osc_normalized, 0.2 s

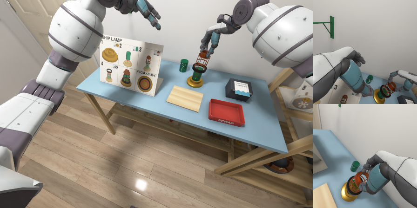R 924 -68 229, -5 11 -99, 92 39 0, 37, tips 21 27 153, 34 85 155, 8 86 155. L 846 204 376, 24 -73 -64, -95 -31 0, 95, tips 21 0 153, 29 -115 155, 6 -115 155. Base. Camera 214 21 570, 60 18 -78, 28 -96 0

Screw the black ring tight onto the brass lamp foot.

[0.004, -0.003, -0.023, -0.010, -0.018, 0.000, 0.62, 0.000, 0.000, 0.000, 0.000, 0.000, 0.000, 0.000, 0.000, 0.000, 0.000, 0.000, 0.000, 0.000, 0.000, 0.000, -0.59, 0.000, 0.000, 0.000, 0.000, 0.000, 0.000, 0.000, 0.000, 0.000, 0.000, 0.000, 0.000]
